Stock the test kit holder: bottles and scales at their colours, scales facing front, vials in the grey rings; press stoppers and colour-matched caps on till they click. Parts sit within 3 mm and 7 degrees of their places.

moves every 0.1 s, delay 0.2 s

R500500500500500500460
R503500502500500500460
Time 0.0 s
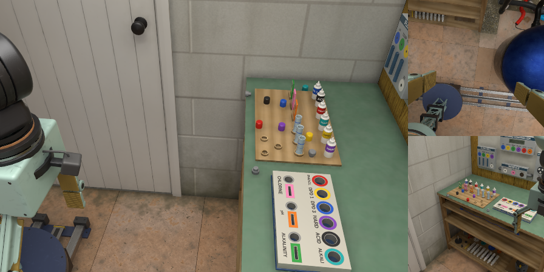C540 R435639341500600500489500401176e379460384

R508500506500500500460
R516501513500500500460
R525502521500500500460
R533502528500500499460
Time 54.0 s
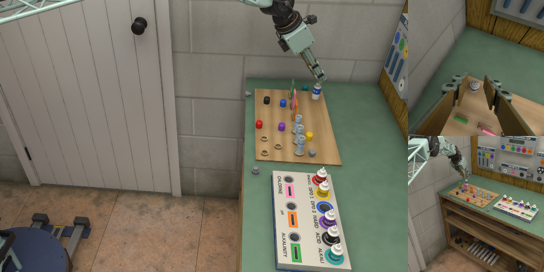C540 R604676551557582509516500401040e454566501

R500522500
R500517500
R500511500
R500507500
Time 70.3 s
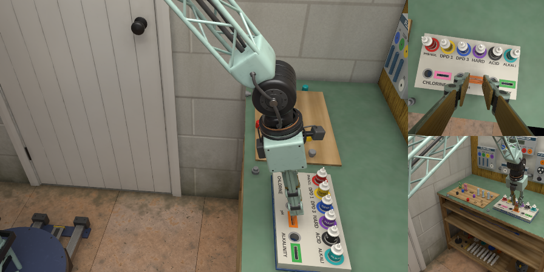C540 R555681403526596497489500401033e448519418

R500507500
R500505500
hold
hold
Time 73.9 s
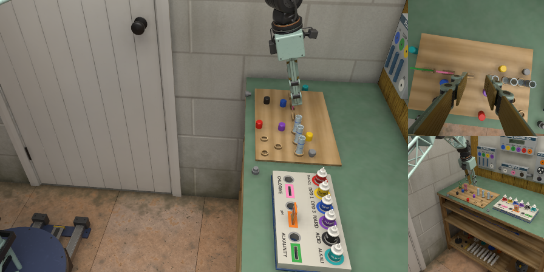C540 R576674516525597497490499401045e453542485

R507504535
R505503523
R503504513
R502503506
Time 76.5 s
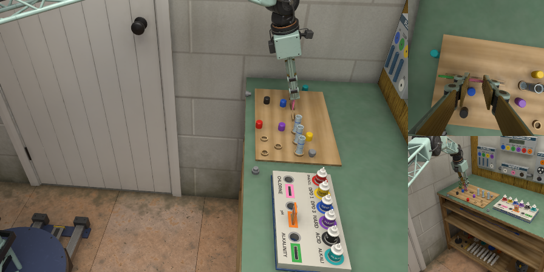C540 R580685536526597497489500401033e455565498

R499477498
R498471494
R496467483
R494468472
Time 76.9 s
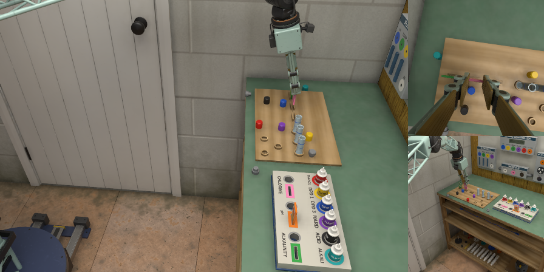C540 R580678536526596497489500401033e454560498

R492475461
R490483454
R490491450
R489495450
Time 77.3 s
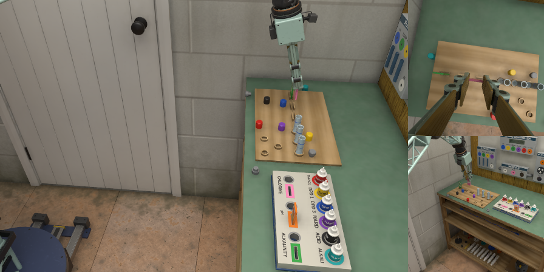C540 R577665522527596498490501401033e451542491

R489498449
R489499449
R489499450
R489500449
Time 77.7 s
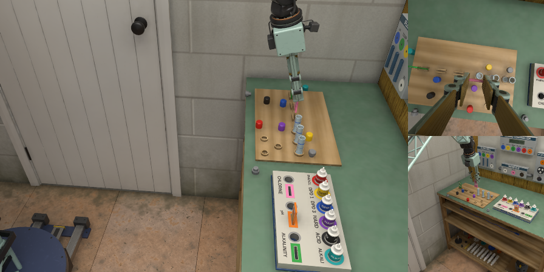C540 R573664500527596498490501401033e449528478

R489500449
R490500450
R489499449
R489500449
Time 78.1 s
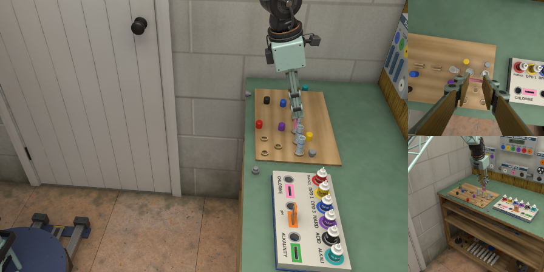C540 R568664477527596498490501401033e448519465

R489500450
R490501450
R489504449
R490506450
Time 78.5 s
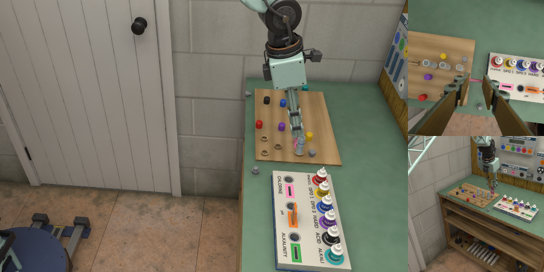C540 R563664455526596498490501401033e446513452

R490511454
R491517459
R494521472
R497520484
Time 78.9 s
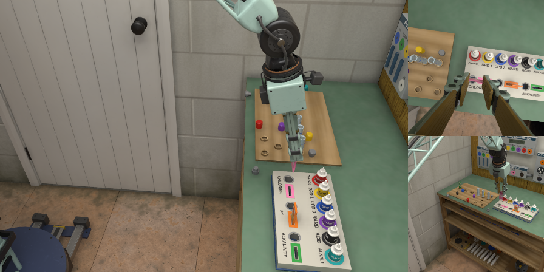C540 R559668434526597498490501401033e445511439

R499514493
R499509498
hold
R500501501
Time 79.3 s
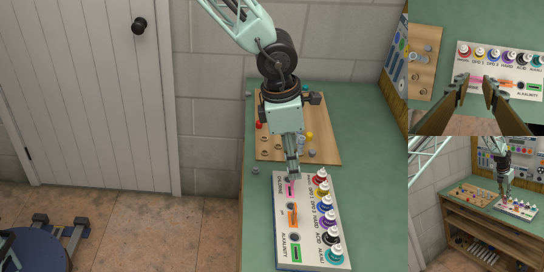C540 R558675427526597498489500401033e447515434

hold
hold
R500503500
R500506499
R500508499500500499500
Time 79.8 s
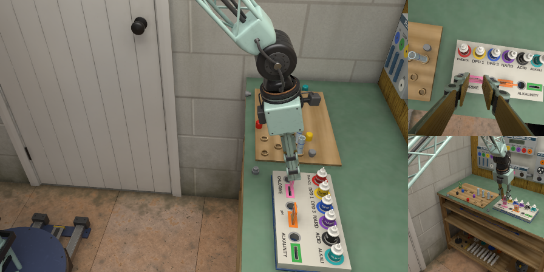C540 R558676428526597497489500401033e448516434

R500507500
R500507500
R500507500
R500508500
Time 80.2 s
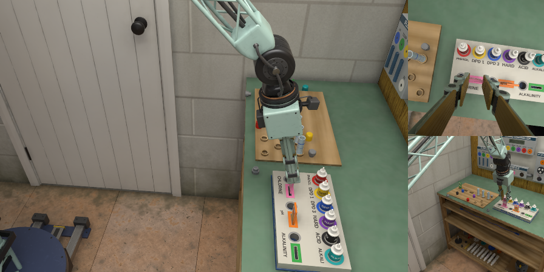C540 R558678427526596497489500401033e449517434

R500508500
R500510500
R499510500
R500508500
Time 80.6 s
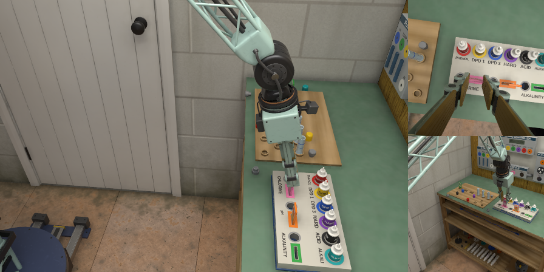C540 R558682427526596497489500401033e450519434

R500506500
hold
hold
hold
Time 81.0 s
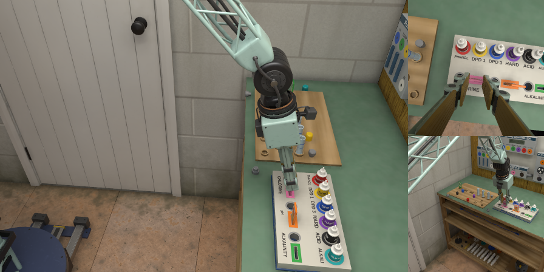C540 R558686427526596497489500401033e451522434

hold
R500501500500500500510
R500501500500500500507
hold
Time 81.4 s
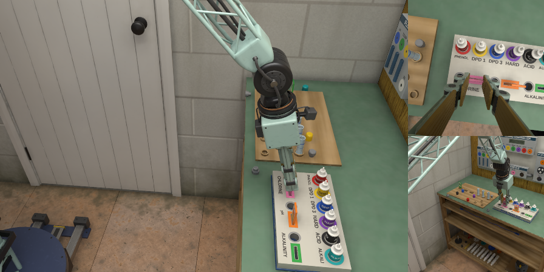C540 R558686427526596497489500401033e451522434

hold
hold
hold
R500496500
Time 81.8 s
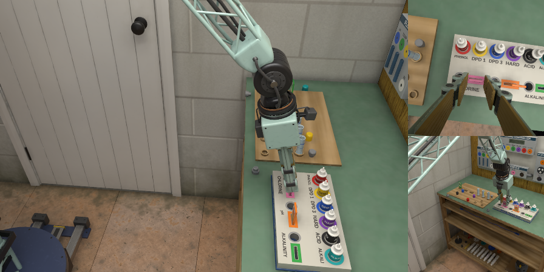C540 R558686427526596497489500401040e451522434

R500491500
R500483501
R501475503
R502472511
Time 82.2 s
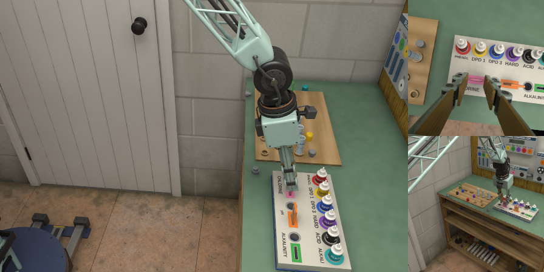C540 R558684427526596497489500401040e450521434

R505475523
R508483535
R509490545
R509496551
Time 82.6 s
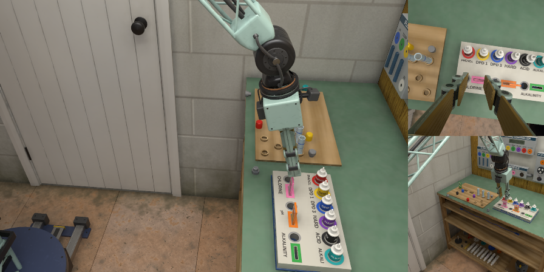C540 R559673432527596498489500401040e447514437

R510499553500500499500
R510500552500499498504
R511500551
R510500551500500498500
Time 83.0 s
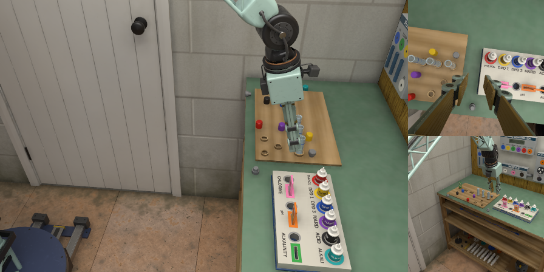C540 R563670454526596497489500401040e448516450

R510500552
R510500553501500498500
R510500552501499497500
R510500551
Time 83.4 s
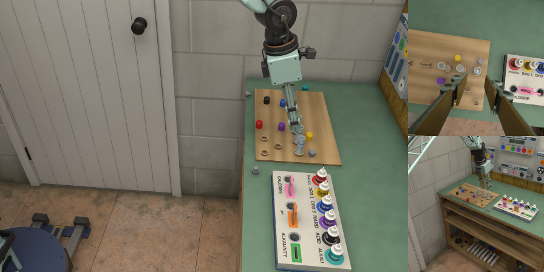C540 R567670477528596496489499401044e449520464

R510500552
R511501551500500498500
R511500551500500497500
R510500552
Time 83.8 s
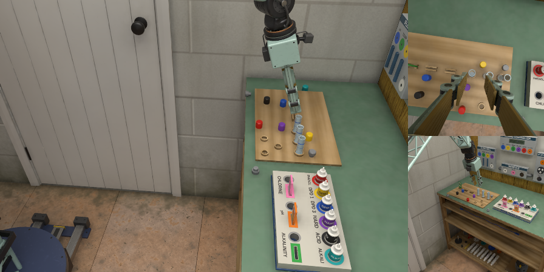C540 R571670499530595496490499401044e449527478

R510501552501499498500
R510501552501500497500
R511502552
R510504551
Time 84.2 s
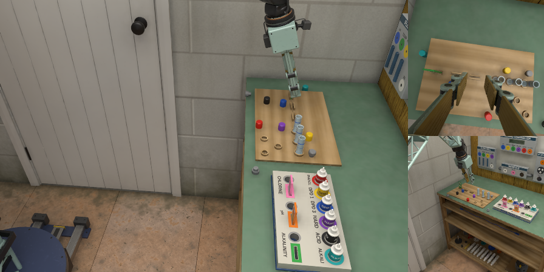C540 R576670522531595496490499401044e449537491

R510507548501499498500
R509508541
R507510530
R505511519
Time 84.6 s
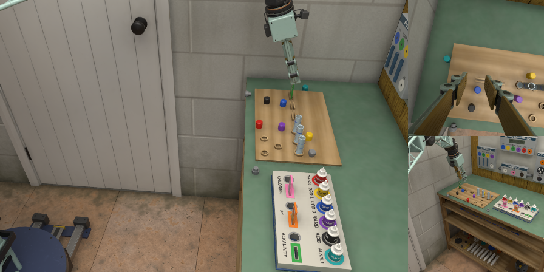C540 R580671544532595496489499401044e450553503

R503509509
R501506502
hold
R501500500
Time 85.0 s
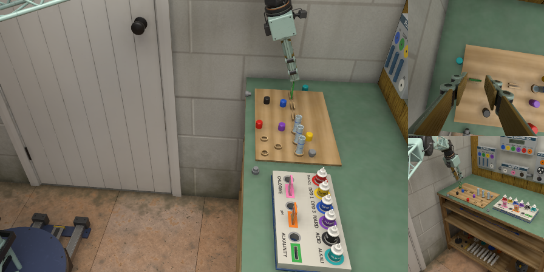C540 R582676554533594496490499401044e450565509

hold
hold
R500504500
R500510500
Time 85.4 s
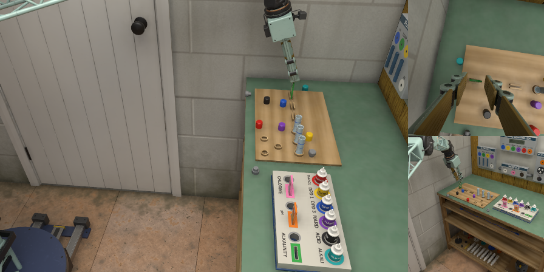C540 R582676554534594497490500400044e450564509

R500516500
R500517500
R500514500
R500509500
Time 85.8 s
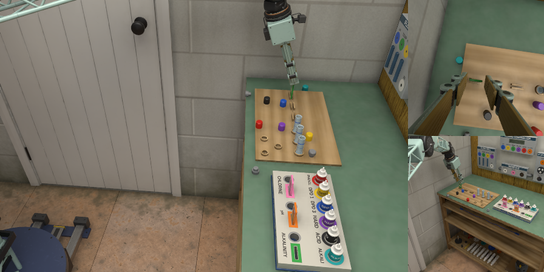C540 R582680554534594497490500400044e451567509

R500504500
R500502500
R500502500
R500501500500500500485
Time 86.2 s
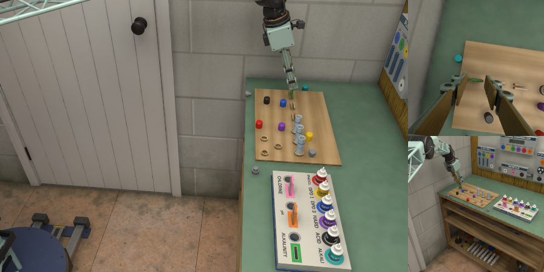C540 R582684554534594497490500400044e451569509

hold
hold
hold
hold
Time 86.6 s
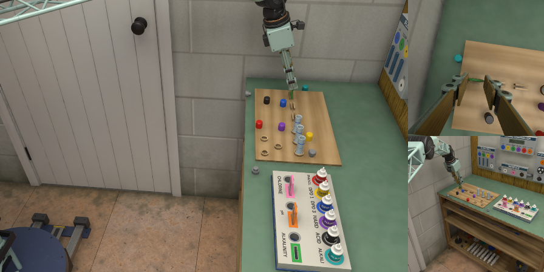C540 R582685554534594497490500400034e451570509

hold
R500497500
R500491500
R499481498
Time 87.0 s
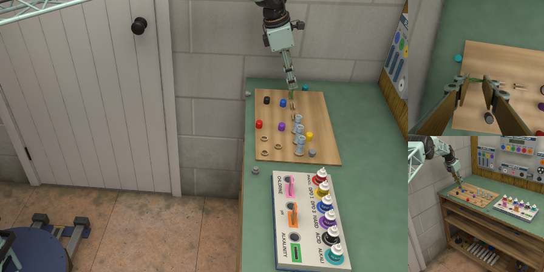C540 R582685554534594497490500400033e451570509

R499471495
R497466487
R495466474
R493472461
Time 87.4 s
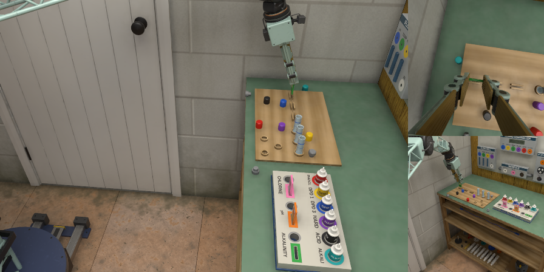C540 R581678553535594497490501400033e450563508

R492480453
R491488449
R491494447
R491498446
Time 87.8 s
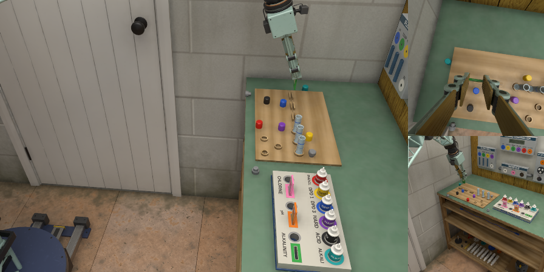C540 R579665538535593497490501400033e448541499

R491500447
R491500446499501501500
R490499447
R490500447
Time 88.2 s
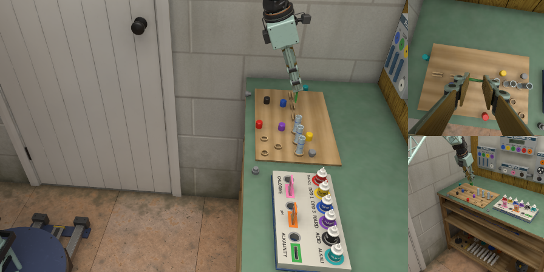C540 R575664514535594498491501400033e447527485

R491500446
R491500446
R491500447
R491500447
